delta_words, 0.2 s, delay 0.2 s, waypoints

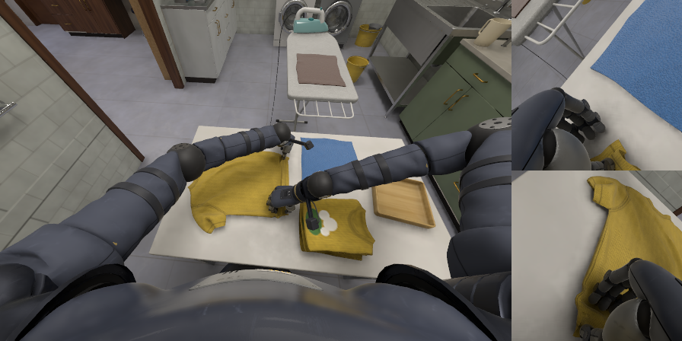R 94 612 217, 12 99 -1, -98 12 18, 25, tips 15 27 124, 21 67 125, 4 67 125, -13 68 121, -27 70 110. L 138 612 486, 0 100 -6, -43 -5 -90, 31, tips 15 -22 124, 21 -68 125, 4 -68 125, -13 -68 122, -28 -70 109. Base. Head 0 57. Camera 631, 0 84 54, 100 0 0

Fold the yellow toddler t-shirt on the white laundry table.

R right 1 open 7t500496500i500504500m500504500r500504500l500504500 L right 1 away 2 open 5t500501500i500497500m500496500r500496500l500496500 B500500500 E499500
